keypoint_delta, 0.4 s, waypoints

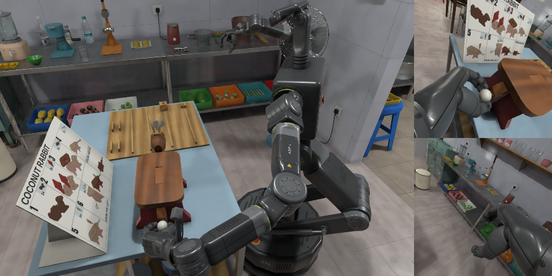R 102 505 1582, -33 94 8, -66 -29 69, 58, tips 15 10 124, 23 83 125, 7 83 125, -10 40 66, -22 39 59. L -141 682 501, 2 53 85, 98 -16 7, 27, tips 14 -25 124, 24 -67 125, 6 -67 125, -10 -43 56, -22 -41 51. Base. Camera 772, -1 59 81, 100 1 0

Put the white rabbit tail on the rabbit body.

R500500500503501497497499503t500500500i500500500m500499500r500500500l500500500 L500500500519497502481503499t501509500i500489500m500489500r500503507l500502505
